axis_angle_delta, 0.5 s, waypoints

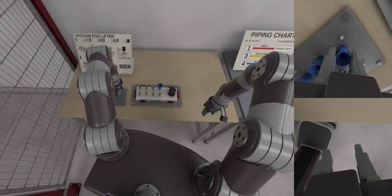R 421 -188 173, 0 0 -100, 53 -85 0, 44. L 430 413 43, -1 0 -100, -49 -87 1, 28. Base. Camera 5 25 893, 46 18 -87, 36 -93 0

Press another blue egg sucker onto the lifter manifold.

right position: 0.0 0.0 0.0; rotation: 0.50 0.87 0.00 0.1
left position: 0.7 -1.3 3.9; rotation: 0.56 -0.83 -0.02 0.1; gripper: 2.7
base: 0.0 0.0 0.0
